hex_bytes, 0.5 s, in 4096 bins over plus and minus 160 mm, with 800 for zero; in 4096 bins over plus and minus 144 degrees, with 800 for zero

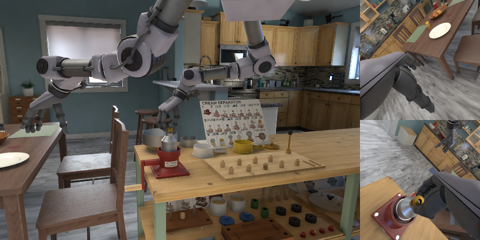R -45 241 1062, 0 100 0, -85 0 -53, 23, tips 14 28 124, 22 65 125, 5 66 125, -12 43 56, -28 40 51. L -442 195 830, 0 100 0, 97 0 -22, 96, tips 15 12 123, 26 -105 124, 5 -106 125, -16 -106 122, -40 -102 103. Base. Camera 1241, 0 19 98, 100 0 0

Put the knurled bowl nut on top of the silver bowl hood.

7FA8158098097FF9A6EA28067C681980C81E80B800814810800800800800800800800800800800800800000800800800800800800800800800800800800800800800800800800
